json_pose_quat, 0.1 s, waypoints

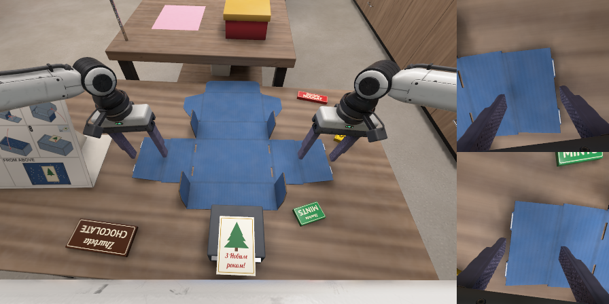R 493 -259 37, 0 10 -99, 1 99 10, 86. L 501 236 36, -1 -10 -99, 2 99 -10, 86. Base. Head 0 55. Camera 142 0 551, 58 0 -82, 0 -100 0
{"right": {"position": [0.493, -0.259, 0.037], "rotation": [0.001, 0.007, 0.999, 0.051], "gripper": 0.086}, "left": {"position": [0.501, 0.236, 0.036], "rotation": [0.002, -0.011, -0.999, 0.051], "gripper": 0.086}, "base": [0.000, 0.000, 0.000], "head": [0.001, 0.958]}

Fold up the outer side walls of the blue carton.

{"right": {"position": [0.494, -0.253, 0.023], "rotation": [0.004, 0.009, 0.999, 0.040]}, "left": {"position": [0.502, 0.230, 0.022], "rotation": [0.000, -0.008, -0.999, 0.038]}, "head": [0.009, 0.953]}
